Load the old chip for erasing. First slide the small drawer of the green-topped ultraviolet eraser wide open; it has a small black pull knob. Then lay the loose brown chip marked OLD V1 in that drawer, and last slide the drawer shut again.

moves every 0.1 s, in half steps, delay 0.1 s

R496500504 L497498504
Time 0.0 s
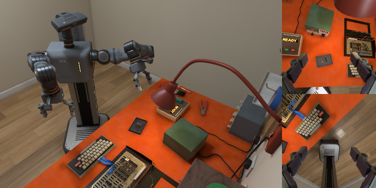C538 R414662415500600500401500486106e373632480 L515658468538580454448478418106e518651561

R496496504 L497496504e500498500
R496490504e500494500 L499490503e500492500
R496480504e500482500 L499480503e500482500
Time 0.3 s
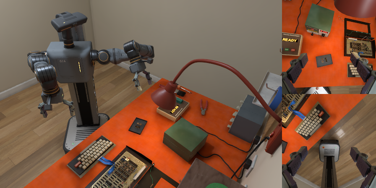C538 R414662415500600500401500486106e373632480 L515658468538580454448478418106e518651561

R496470504e500470500 L499468503e500470500
R496456504e500458500 L497454504e500458500
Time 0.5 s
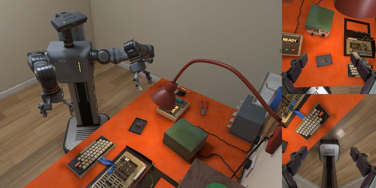C538 R414661415500600500401500486106e373632480 L515657468538580454448478418106e518650561

R496444504e500450500 L497442504e499444503
R496434504e500442500 L497432504e496422511
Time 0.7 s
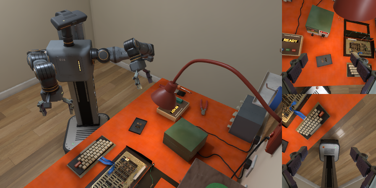C538 R414658415500600500401500486106e373629480 L515654468538580454448478418106e518647561

R496424504e500438500 L496422502e490390525
R496422504e500434500 L496420502e486380530
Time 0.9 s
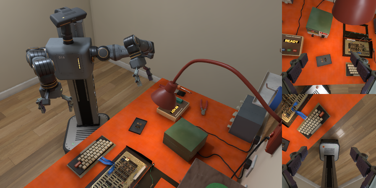C538 R414654415500600500401500486106e373624480 L515649468538580454448478418106e517642562

R496426504e500434500 L496424502e493402517
R496428504e500434500 L496426502e496416509
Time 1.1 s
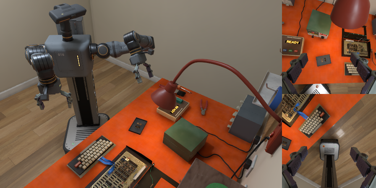C538 R414648415500600500401500486106e373619480 L515644468538580454448478418106e517633564

R497432504e500436500 L498430501e500434500
R497434504e500436500 L498432501e501438497
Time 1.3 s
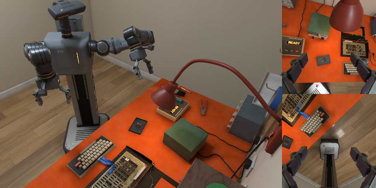C538 R413643415500600500401500486106e373614480 L515638469538580454448477418106e516626565

R497434504e500436500 L498432501e503440496
R496432504e500436500 L496432502e501438497
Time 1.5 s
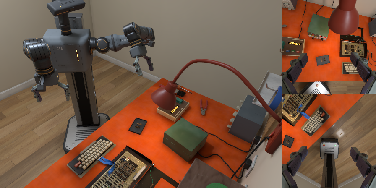C538 R414638415500600500401500486106e373609480 L515633468538580454448477418106e516621565

R496432504e500434500 L496430502e500436500
R496432504e500434500 L497430504e500434500
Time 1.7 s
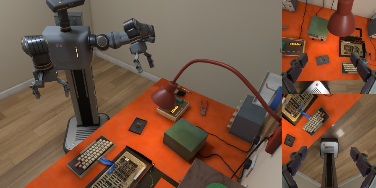C538 R414633415500600500401500486106e373605480 L515628468538580454448477418106e516617565

R496432504e500434500 L497430504e500434500
R496432504e500436500 L497432504e501436497
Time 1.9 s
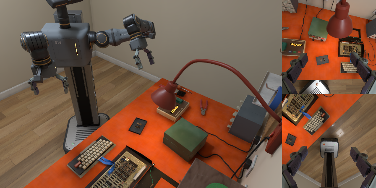C538 R414628415500600500401500486106e373600480 L515623468538580454448477418106e516612565

R496430504e500434500 L496430502e497424504
R496430504e500434500 L496430502e499428503
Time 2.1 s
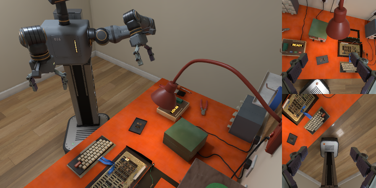C538 R414623415500600500401500486106e373594480 L515618468538580454448477418106e516607565

R496432504e500434500 L496432502e501436497
R496432504e500436500 L497430504e501438497
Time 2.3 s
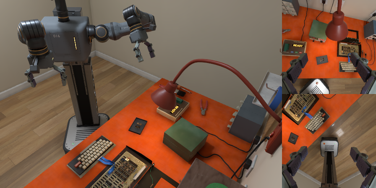C538 R414618415500600500401500486106e373589480 L515613468538580454448477418106e516601565

R497434504e500436500 L497432504e503440496
R497432504e500436500 L499430503e498430501
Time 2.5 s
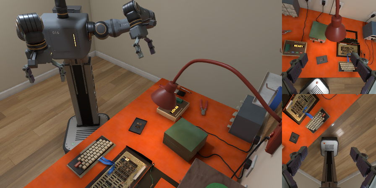C538 R414613415500600500401500486106e373584480 L515608468538580454448477418106e516597565

R496432504e500434500 L498430501e500432500
R496432504e500434500 L496430502e500434500
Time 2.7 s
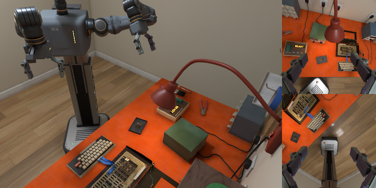C538 R414608415500600500401500486106e373580480 L515603468538580454448477418106e516592565

R496434504e500434500 L496432502e503442496
R496438504e500436500 L497436504e508462485
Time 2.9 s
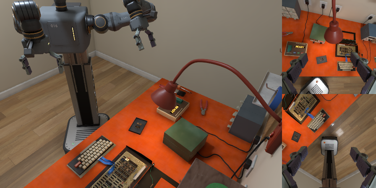C538 R414603415500600500401500486106e373575480 L515598468538580454448477418106e516587565

R496446504e500436500 L497446504e512486471
R496458504e500448500 L497456504e510492475
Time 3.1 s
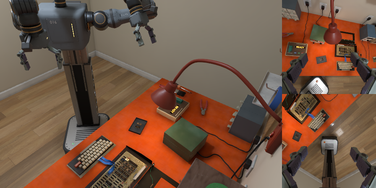C538 R414598415500600500401500486106e373570480 L515593468538580454447477418106e516583564

R496470504e500464500 L496470502e507492483
Le501490493
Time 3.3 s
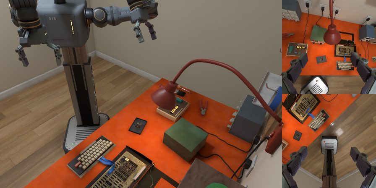C538 R414594415500600500401500486106e373565480 L515590468538580454448477418106e517582562

L498490505
L498494505
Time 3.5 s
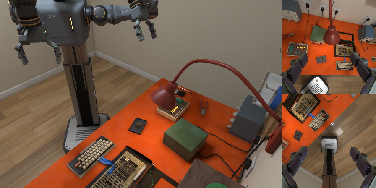C538 R414593414500600500401500486106e373563480 L515588468538580454448478418106e518581561

Le500500500
R495498507
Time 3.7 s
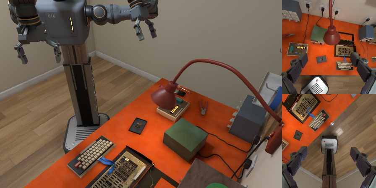C538 R414592414500600500401500486106e373562480 L515588468538580454448478418106e518581561

hold
hold
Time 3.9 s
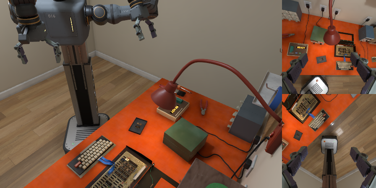C538 R414592414500600500401500486106e373563480 L515588468538580454448478418106e518581561

L496512502503500496460
L497530499506500495460e504524485
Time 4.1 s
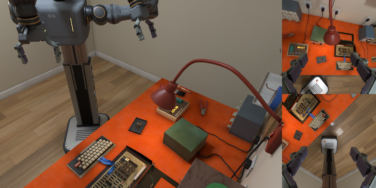C538 R414592415500600500401500486106e373563480 L515588468538580454448478418106e518581561

L499564494513502491460e505546470
L499596489521502487460e504534478
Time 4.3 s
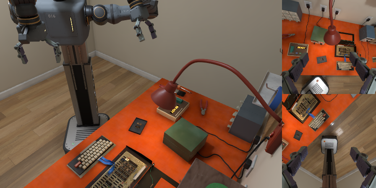C538 R414592415500600500401500486106e373563480 L515589468539580455448479417098e518581561

L499630489525504483460e501504493
L498654492527506478468e501498497
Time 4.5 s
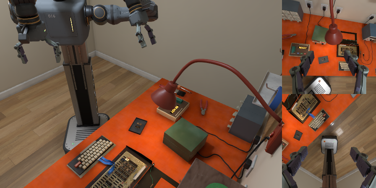C538 R414592415500600500401500486106e373563480 L515595467541581458447484417072e518585558

L497668499526508476500e501508493
L498674505524510477500e503544487
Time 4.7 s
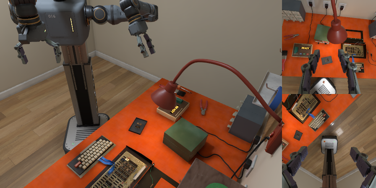C538 R414592414500600500401500486106e373563480 L515606465545582463445492417043e518585558

L500672509519510479500e502556490
L504668509514512479500e496610496
